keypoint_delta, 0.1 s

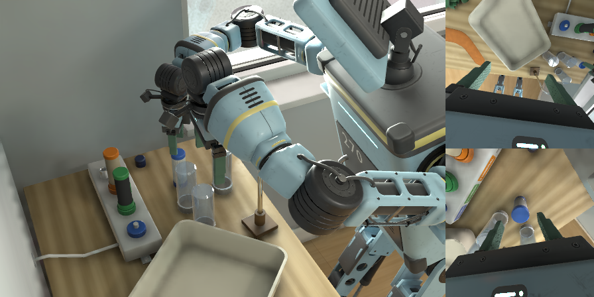R -143 1042 1303, -1 100 0, 16 0 99, 68. L -37 775 912, 0 100 0, -33 0 95, 110. Base. Camera 1201, -1 63 77, 100 1 0

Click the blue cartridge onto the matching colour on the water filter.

R501525500 L500500500 B500500500
